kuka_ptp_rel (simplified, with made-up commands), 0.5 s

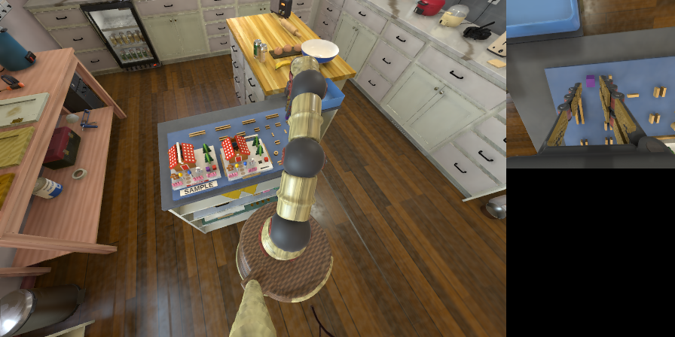R joints 47 46 18 51 0 64 -113, 565 -564 82, 0 0 -100, -92 40 0, 36. Torso joints 221. Base. Camera 31 143 837, 39 -31 -87, -62 -79 0

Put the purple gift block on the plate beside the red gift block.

PTP_REL {A1 0.04, A2 1.38, A3 0.82, A4 -0.09, A5 0.00, A6 -1.92, A7 0.24}
GRIP(0.0)
